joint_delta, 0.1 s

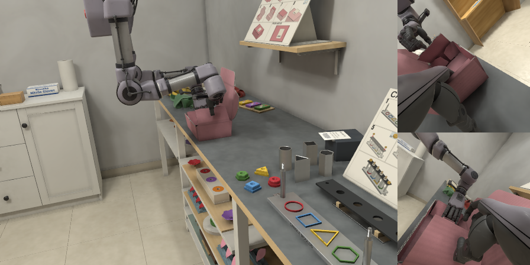R joints -7 -1 108 58 -86 -75, 367 -75 919, 8 40 -91, 18 90 41, 22, tips 16 22 107, 24 75 109, 5 44 74, -11 40 66, -27 38 59. L joints -4 -8 94 30 -87 -96, 354 114 816, 10 -2 -99, 4 100 -2, 96, tips 15 12 123, 25 -99 126, 5 -106 125, -16 -106 122, -39 -101 104. Torso joints 598. Base. Camera 49 -1466 1318, 17 93 -33, 98 -21 -8

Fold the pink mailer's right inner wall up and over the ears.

R498572496603526497499t500501500i500500500m500499500r500499500l500499500 L497491494476511494489t500500500i499508501m500500500r500501500l500499500 B500500500
